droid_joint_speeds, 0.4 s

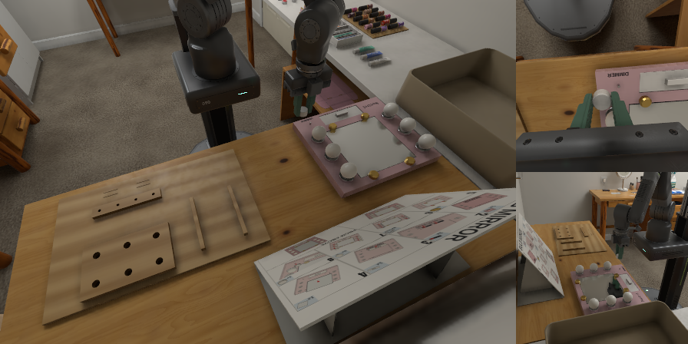R joints -38 35 112 -1 34 38, 386 171 95, 0 -1 -100, -1 100 -1, 27. Torso joints 464. Base. Camera 858 -136 553, -56 19 -81, 36 93 -3

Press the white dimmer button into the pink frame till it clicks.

[-0.15, 0.14, -0.09, 0.00, -0.05, 0.15, 1.00, 0.000, 0.000, 0.000, 0.000]
